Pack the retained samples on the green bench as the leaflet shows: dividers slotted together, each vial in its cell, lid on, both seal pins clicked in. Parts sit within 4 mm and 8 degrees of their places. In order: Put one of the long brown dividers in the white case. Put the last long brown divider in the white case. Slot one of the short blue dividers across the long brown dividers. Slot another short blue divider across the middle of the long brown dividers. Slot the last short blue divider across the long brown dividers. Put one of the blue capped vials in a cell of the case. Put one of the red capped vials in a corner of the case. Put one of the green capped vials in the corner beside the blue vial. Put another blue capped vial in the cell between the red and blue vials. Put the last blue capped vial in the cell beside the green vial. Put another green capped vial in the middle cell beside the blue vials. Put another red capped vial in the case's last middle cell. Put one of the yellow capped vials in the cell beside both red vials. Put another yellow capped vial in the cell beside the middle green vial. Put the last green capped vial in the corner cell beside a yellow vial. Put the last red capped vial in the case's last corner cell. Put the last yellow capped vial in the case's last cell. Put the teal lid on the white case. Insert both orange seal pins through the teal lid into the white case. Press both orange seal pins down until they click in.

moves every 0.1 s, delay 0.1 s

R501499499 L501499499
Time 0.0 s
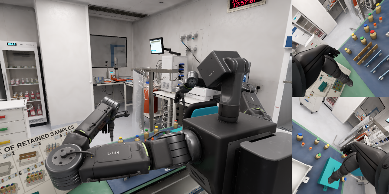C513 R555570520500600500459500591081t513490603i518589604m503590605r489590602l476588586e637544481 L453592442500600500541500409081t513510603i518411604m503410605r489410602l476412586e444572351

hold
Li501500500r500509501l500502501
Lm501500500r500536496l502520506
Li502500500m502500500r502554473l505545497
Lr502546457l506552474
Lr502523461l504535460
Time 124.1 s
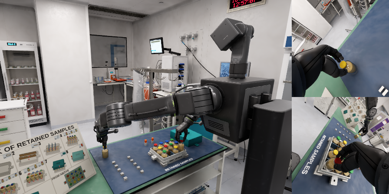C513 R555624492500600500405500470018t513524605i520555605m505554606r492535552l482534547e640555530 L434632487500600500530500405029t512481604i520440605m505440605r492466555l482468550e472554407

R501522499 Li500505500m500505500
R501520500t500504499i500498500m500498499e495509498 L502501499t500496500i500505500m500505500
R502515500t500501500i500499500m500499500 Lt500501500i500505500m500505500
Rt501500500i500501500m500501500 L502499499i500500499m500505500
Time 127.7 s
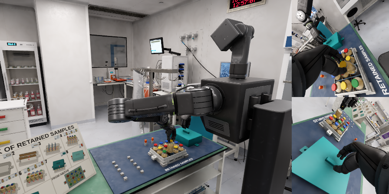C513 R576625548507600505417508445026t512520605i520558605m505559605r492533556l482533550e651549530 L536618480500600500432500426018t512477605i520446606m505446605r491466552l482467547e472551411

R500499499 L499500498
hold
hold
hold
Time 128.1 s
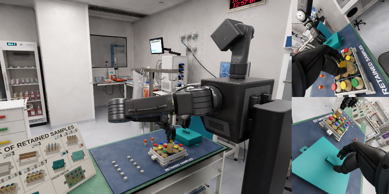C513 R576625548507600504417508445026t512520605i520558605m505559605r492533556l482533550e651549530 L536618480500600500432500426018t512477605i520446606m505446605r491466552l482467547e471551411

hold
R499506498 L500502500t500494498i500504498m500501500
R499512498 L500505500t500493498r500499499l500499499
R499514498 L500510500t501492498i499505498m500503500r500499498l501499498
R500513499 L500512499
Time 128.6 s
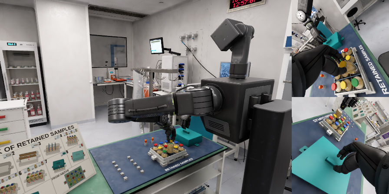C513 R576626548507600504417508445026t512520605i520558605m505559605r492533556l482533550e650549530 L535618480500600500432500426018t512477604i520447605m505446605r491466552l482467547e472551411

R500514499 L501513499m500504499r500499498l500499498
R501515499 L501512499i499506499
R501512499501500500500 L501509499
hold
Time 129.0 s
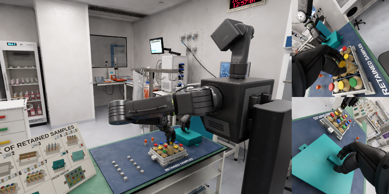C513 R575631548507600504417508445026t512520605i520558605m505559605r492533556l482533550e649552530 L535622480500600500432500426017t512477604i520447605m505447605r491465550l482465545e472553411

hold
hold
hold
L501495498
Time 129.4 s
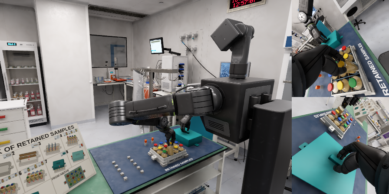C513 R576633548507600505417509445026t512520605i520558605m505559605r492533556l482533550e648553529 L535623480500600500432500426015t512476604i520449605m505447605r491464549l482465545e472554411

L501490498
L501487498
L500488499
L500491499
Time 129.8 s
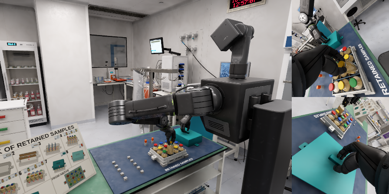C513 R576633548507600505417509445026t512520605i520558605m505559605r492533556l482533550e648553529 L535621480500600500432500426015t512476604i520449605m505447605r491464549l482465545e472553411

hold
hold
L501499499
hold
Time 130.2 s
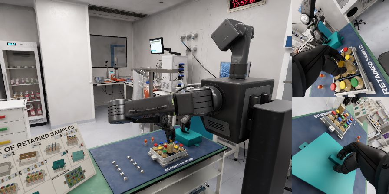C513 R576633548507600505417509445026t512520605i520558605m505559605r492533556l482533550e648553529 L535619480500600500433500426015t512476604i520449605m505447605r491464549l482465545e472552411

hold
L501502501
L501505502
L501509502
L501512501
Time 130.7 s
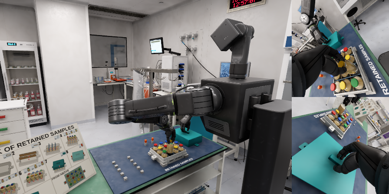C513 R576632548507600505417509445026t512520605i520558605m505559605r492533556l482533550e648553529 L535620480500600500432500426015t512476604i520449605m505447605r491464549l482465545e472552411

L500513500
L501512498
L501508498
hold
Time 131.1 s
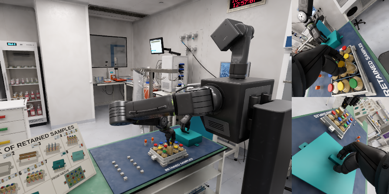C513 R576633548507600505417509445026t512520605i520558605m505559605r492533556l482533550e648553529 L536624481500600500432500426015t512476604i520449605m505447605r491464549l482465545e472554412

hold
hold
hold
L501509497
Rt500504500i500498500m500497500 L501518495
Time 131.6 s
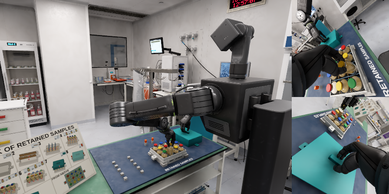C513 R576633548507600505417509445026t512520605i520558605m505559605r492533556l482533550e648553529 L536625481500600500432500426015t512476604i520449605m505447605r491464549l482465545e473555412

R500501499t500506500i500496500m500495500 L502522494e503509503
R500502499t500506500i500496500m500495500 L502520495t501495499i500502499m500502499
Rt500505500i500496500m500495500 L501514497t500498500i500501500m500501500
Rt500505500i500496500m500495500 L501509498t500501500i500499500m500499500
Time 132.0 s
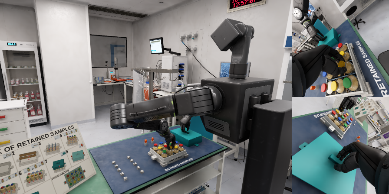C513 R575633548507600505417509445018t513524605i520555605m505555605r492533556l482533550e648553529 L536631480500600500432500426016t512476604i520449605m505447605r491464549l482465545e473558412

Rt500505500i500496500m500495500 Lt500501500i500499500m500498500
R501500498t500501500i500495500m500495500 L501500499t500499500i500501500m500501500
Ri500495500m500500499 L500491498t500500499i500499500m500499500
R501499499500501500500t500506498i500499499m500498498 L500481499500498500500t500503500i500497500m500497500
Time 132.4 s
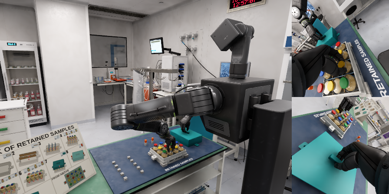C513 R575633548507600505417509445012t512527605i520551605m505551606r492533556l482533550e648553529 L536633479500600500432500426018t512478605i520448605m505446605r491464549l482465545e474559413

R501491499500504500500t501511497i500499499m500496498r500500498l500500498e500492502 L498471501500492500500m500496500
R500481498500508500500l501500498 L496466503499485499500t500503500m500496500
R498468496500514500500i499497499r500500497 L491467507499479499500t501500500i500497500m500498500r500500502l500500501
R496460492500519500500t501508498l501500498 L485469511498476499500t500499500l501502502
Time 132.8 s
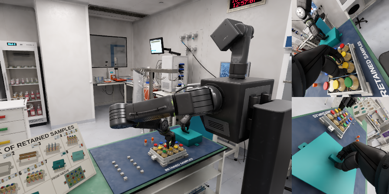C513 R575632548507600505415509448010t513528605i520552605m506551606r492533554l482533549e649552530 L535626480500600500437500422024t512480604i520445605m505443605r491464549l482465545e473556411

R493455488500523500500i499496499r500500498 L479474515499474499500r500500503l500501502
R489456483500525499500 L475478518499474499500t500499500
R485460477500526499500r500500498l500500498e504466501 L472484520499474499500l500500501e499499499
R481465472500526499500 L471488522499474499500r500500502l500500501e500498506
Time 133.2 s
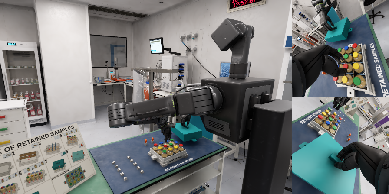C513 R574619546509600504406510468010t513528605i520552605m506551606r492533552l483533547e654543530 L530617484502600498460499409025t512479604i520442605m505442605r491465552l482467547e472555409

R477471467500526500500 L470491522498474499500
R475477463500526500500 L469493523498474499500l500500501
R474484461500526500500r500501499l500501499 L469495523499474499500r500501501l501500501
R473489459499526499500 L469497523499474499500l501500501
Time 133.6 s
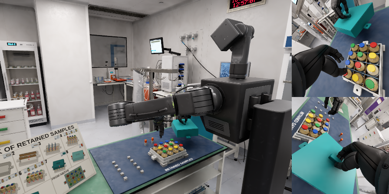C513 R567610537511599502401511495010t513528605i520552605m506551606r492533551l482533545e652533530 L521614492504600496486497401024t512479604i520442605m505442605r491465554l481467548e472554410

R473494459499526500500 L469498523499473499500l501500501
R472496459500526500500 L470499523499473499500r500501501l500500501
R472498459500526500500r499501499l500501500 L470499523499474499500l500500501
R471498459501526500500 L470500523499474499500
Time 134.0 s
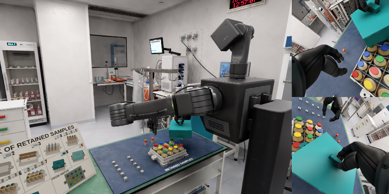C513 R558608525512599498403512521010t513528605i520552605m506551606r492534550l482534544e644531531 L512614499507600496514495401024t512479604i520442605m505442605r491466555l482467549e473555414

R472498459501526500500e450509498 L470500523499474499500e505501521
R472498459501527500500e446508495 L469501523498474499500
R472499459500527500500e445510492 L470501523498474499500
R472500459500526500500e442509488 L470502523499474500500
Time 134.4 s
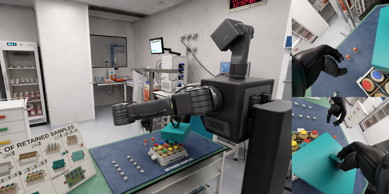C513 R549607513512599496413513547010t513528605i520552605m506551606r491535549l482535544e629533532 L503614507510599496541493409024t512479604i520442605m505442605r492466555l482467549e475556420

R473501458500526500500e436502481 L471503522499474500500
R473502459501526500500e434492476 L473505520499476500500
R475506460501525500500e434486470 L480507515499480500500
R477510464501523500500e439485467 L486507510499486500500
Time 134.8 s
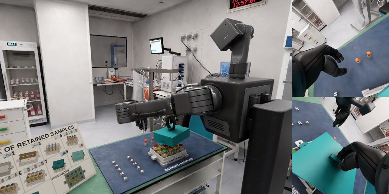C513 R539608501511599492429513570010t513528605i520552605m506551606r491535549l482535544e610534528 L494615515512599497564490424024t512479604i520442605m505442605r492466555l482467549e477557427

R484516475501517500500e453495472 L493505505500491500500
R491521486500511500500e470505481
R498517494e486509491
R501511498
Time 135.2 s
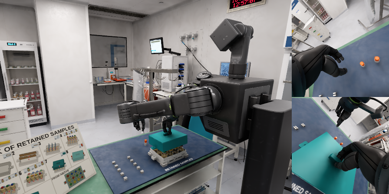C513 R532612493510599491445513583010t513528605i520552605m506551606r491535549l482535544e594532520 L490617518513599498573489432024t512479604i520442605m505442605r492466555l482467549e479558430

hold
hold
hold
hold
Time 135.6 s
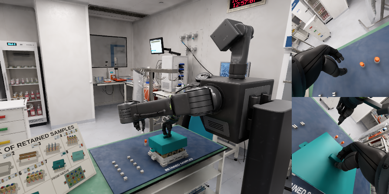C513 R532615492509599491447513584010t513528605i520552605m506551606r491535549l482535544e593534520 L490617518512599498573490433024t512479604i520442605m505442605r492466555l482467549e479558430

Rt499507498m499495498
hold
R502499500 L502499500
L503498500
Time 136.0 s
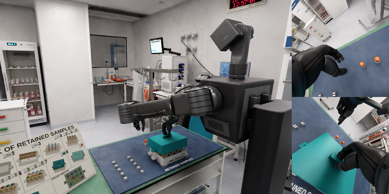C513 R532615492509599491447513584010t513528605i520552605m505551606r491535549l482535544e593534520 L490617518512599498573490433024t512479604i520442605m505442605r492466555l482467549e479558430

R502499500501500500500
hold
hold
hold
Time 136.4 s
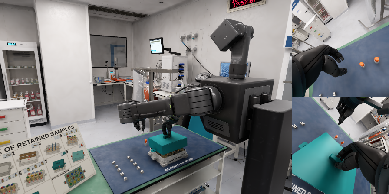C513 R532616492509599491447513584010t512528605i520551605m505551606r491535549l482535544e593534520 L490617518512599498573490433024t512479604i520442605m505442605r492466555l482467549e479558430

R503503500502499501500
R503507500505498502500
R504511500505497502500
R503512499
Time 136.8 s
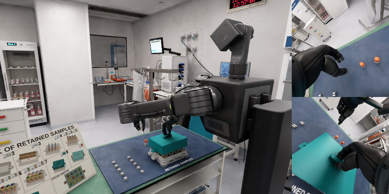C513 R533616493509599493446511584010t512528605i520551605m505551606r491535549l482535544e592534519 L490617518512599498573490433024t512479604i520442605m505442605r492466555l482467549e479558430

R502511499
R502509499
R503507500
R505504499
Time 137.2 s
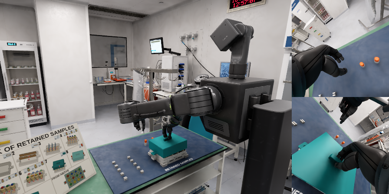C513 R533620492508600496444508583010t512528605i520551605m505551606r491535549l482535544e591537519 L490617518512599498573490433024t512479604i520442605m505442605r492466555l482467549e479558430

R506502499500501501500
R507501499500500502500
R506502499501500503500
R505502498501500504500
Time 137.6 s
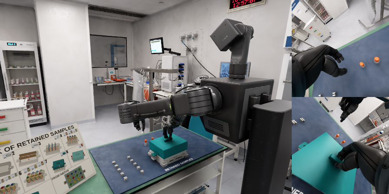C513 R534622492507600496445507583010t512528605i520551605m505551606r491535549l482535544e592538519 L490617518512599498573490433024t512479604i520442605m505442605r492466555l482467549e479558430

R504503498
R503503499501500503500
hold
hold
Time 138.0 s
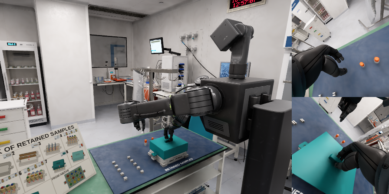C513 R535623492504600497444504583010t512528605i520551605m505551606r491535549l482535544e593539519 L490617518512599498573490433024t512479604i520442605m505442605r492466555l482467549e479558430

hold
hold
R501503499
R500506499
R500508499
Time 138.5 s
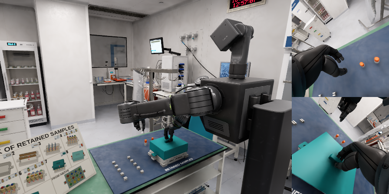C513 R535623492503600498444504583010t512528605i520551605m505551606r491535549l482535544e593539519 L490617518512599498573490433024t512479604i520442605m505442605r492466555l482467549e479558430

R500507500t501505499m500496499e496502497
R500506500t500502500i500499500m500499500e496501497
R501504500t500499500i500501500m500501500e498502498
Rt500499500i500502500m500502500 L501499500
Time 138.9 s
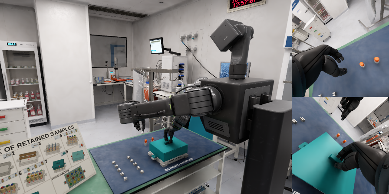C513 R534626492503600498444504583011t512527605i520551605m505551606r491535549l482535544e592541519 L490617518512599498573490433024t512479604i520442605m505442605r492466555l482467549e479559430

R502499500t500499500i500503500m500503500
R502490502t500498500i500503500m500503500
R502478507t500494500i500506500m500505500r500500501l500500501 L502500501
R503469522498501500500t500495499i500504500l500500502 L507499506
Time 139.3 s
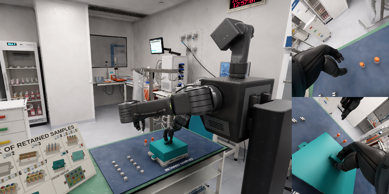C513 R534626492503600498444503583015t512526605i520554605m505554606r491535549l482535544e592541519 L490617518512599498573490433024t512479604i520442605m505442605r492466555l482467549e480558431

R504466540497501501500m500503499r500500502l500498504e532470520 L513500512
R506471558496501501500 L518505517
R506479570496501501500r500500502 L519514520
R507488576496501501500l501500502 L516528517
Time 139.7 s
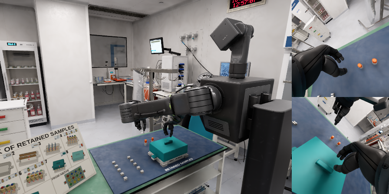C513 R535617502503600496445505583024t512521604i520558605m505557605r491535551l482533548e600533524 L493617521512599498573490433024t512479604i520442605m505442605r492466555l482467549e481559434

R507494578496501502500r500500502e540493516 L512540512
R507499578496501502500 L507543506
R506502576496501502500r500500502 L504538502
R505506565 L502525500
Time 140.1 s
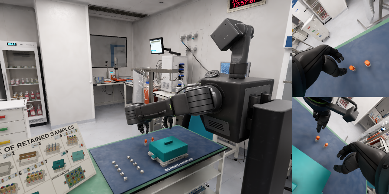C513 R538614525502600491445509583024t512521604i520558605m505558605r491535553l482533549e613530529 L497628525513599498573489433024t512479604i520442605m505442605r492466555l482467549e486564439

R505510551498501502500
R504508531 L501505499
R503505516r500499501
hold
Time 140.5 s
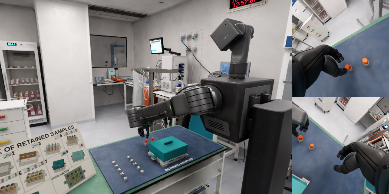C513 R540617543500599487446511584024t512521604i520558605m505558605r491535554l482533550e619532530 L497634526512599498573490433024t512479604i520442605m505442605r492466555l482467549e488567439

hold
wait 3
R500500498
L500499499
hold
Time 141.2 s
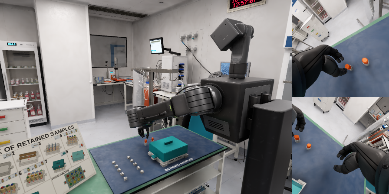C513 R540617544499599488446510584024t512521604i520558605m505558605r491534555l482533550e619533530 L497634526512599498573490433024t512479604i520442605m505442605r492466555l482467549e488568439

R500499498
hold
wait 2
L502506498
L502513498
